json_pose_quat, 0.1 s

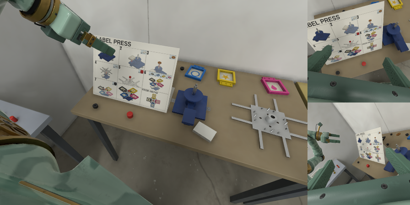R 369 -124 377, 35 93 -7, 85 -35 -39, 110. L 368 371 385, 68 -1 -73, -22 -96 -19, 110. Base. Head 32 49. Camera 130 41 557, 56 34 -76, 53 -85 0
{"right": {"position": [0.369, -0.124, 0.377], "rotation": [0.493, -0.672, -0.288, -0.472], "gripper": 0.110}, "left": {"position": [0.368, 0.371, 0.385], "rotation": [0.048, -0.920, 0.139, -0.363], "gripper": 0.110}, "base": [0.000, 0.000, 0.000], "head": [0.554, 0.857]}

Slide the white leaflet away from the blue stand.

{"right": {"position": [0.369, -0.124, 0.376]}, "left": {"position": [0.369, 0.371, 0.384]}}
